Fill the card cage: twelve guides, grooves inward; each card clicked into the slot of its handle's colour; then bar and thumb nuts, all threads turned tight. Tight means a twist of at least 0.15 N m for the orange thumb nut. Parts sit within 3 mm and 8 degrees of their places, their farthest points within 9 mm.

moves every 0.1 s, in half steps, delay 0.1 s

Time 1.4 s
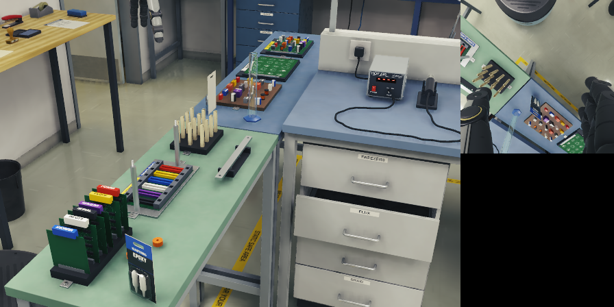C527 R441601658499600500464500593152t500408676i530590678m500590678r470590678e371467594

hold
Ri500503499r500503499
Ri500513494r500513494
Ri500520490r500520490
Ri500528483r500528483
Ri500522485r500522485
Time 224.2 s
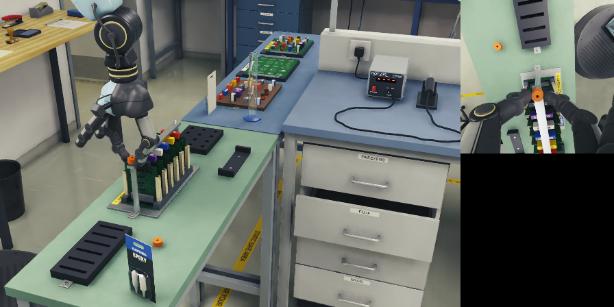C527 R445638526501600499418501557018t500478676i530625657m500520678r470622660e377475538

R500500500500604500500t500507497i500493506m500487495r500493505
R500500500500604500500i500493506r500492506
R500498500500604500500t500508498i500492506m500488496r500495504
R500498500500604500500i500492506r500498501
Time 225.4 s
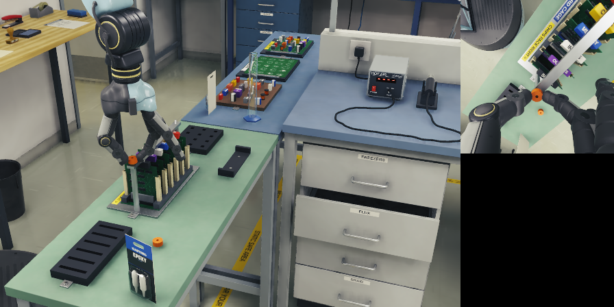C527 R445638526498600500598502522015t500479675i530604673m500518678r470601674e388475562

R497500501500608500500i500499500r500497501
R499500502500608500500i500496502r500497501
R499498502500606500500
R500498500500604500500i500495502r500497501e519512547
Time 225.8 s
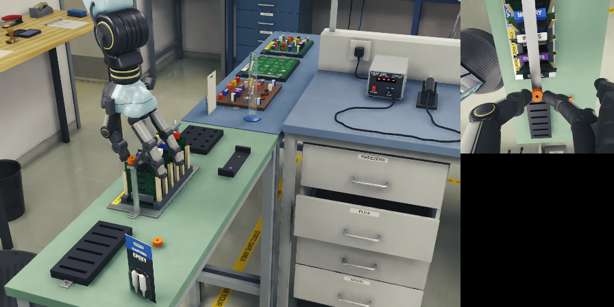C527 R445638526499600502584502445015t500479675i530602673m500518678r470597675e391476570

R499500502500602500500
R499500502500602500500i500497501
R500498500500604500500i500496502
R499500502499604502500
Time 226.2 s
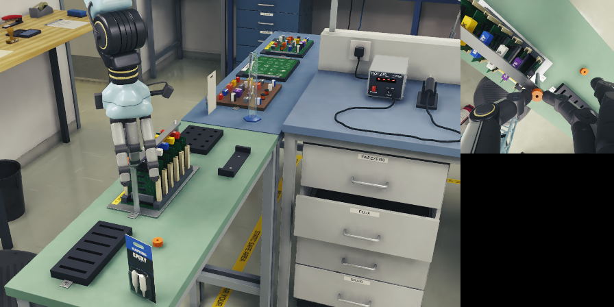C527 R445638526500600502522502403015t500479675i530597675m500518678r470595676e395479579

R499500502499602502500
R500498500500600500500
R500498500500600500500
R500500500500592500500
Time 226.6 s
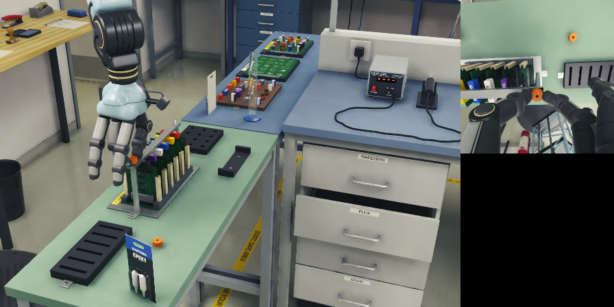C527 R445638526500600502449502414015t500479675i530594677m500518678r470595676e399483589

R500500500498584499500
R500498500498580499500e522530555
R500498500500584500500e529540563
R502500501500590500500
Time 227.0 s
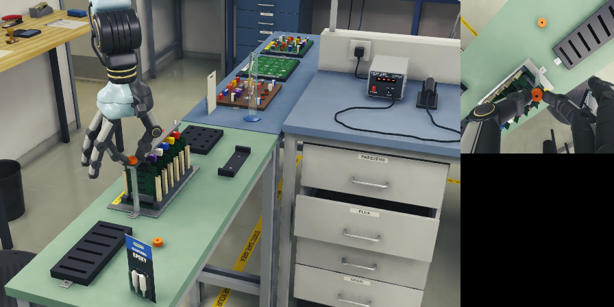C527 R445638526501600501408502461015t500479675i530594677m500518678r470595676e403488599

R500498500500594500500
R500498500500594500500
R500500500500592500500
R500500500500590500500
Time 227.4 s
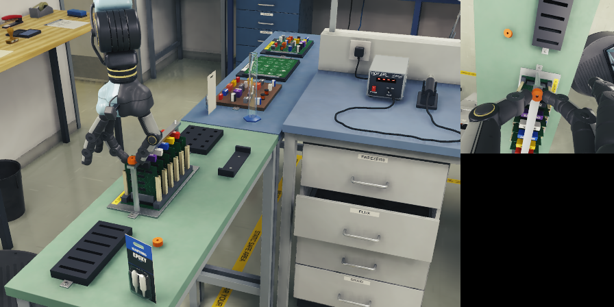C527 R445638526501600500404501529015t500479675i530594677m500518678r470595676e408496610

R500498500500588500500e522546546
R501498498500586500500t500506498m500491497
R500498500499576502500t500502499m500497499
R499498497500562500500t500499500m500501500
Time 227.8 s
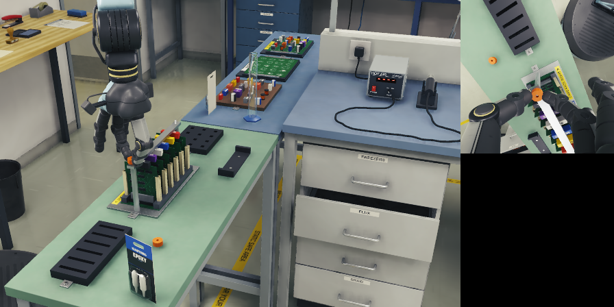C527 R445638526501600499441501581016t500479675i530594677m500518678r470595676e413505619

R500500500500536500500
Rt500499500
Rt500499500m500500499
R500500500500500500500t500498500m500501500
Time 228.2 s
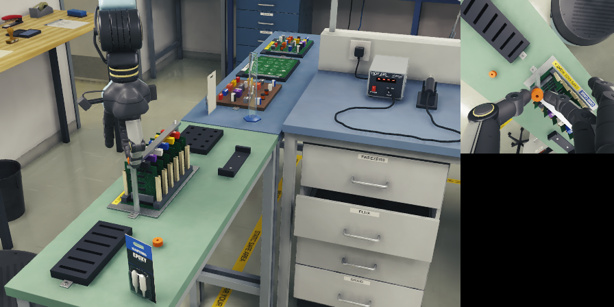C527 R445637526500600499460501592019t500477675i530594677m500520678r470595676e414509622

Rt500498500m500502500
Rm500501500
R500498500500494500500i500504498m500501500r500504498
R498498499500468500500i500517491m500501500r500515492
R498498499500440500500i500523486r500520489
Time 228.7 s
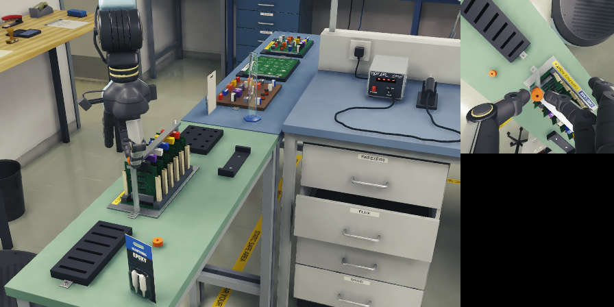C527 R445637526500600499457501590022t500476675i530596676m500522678r470596675e414509622

R498498499500420500500i500522486m500501500r500520488e484464470
R500498500500412500500i500514490r500515489
R500498500500410500500i500509493r500510492
R500498500500410500500
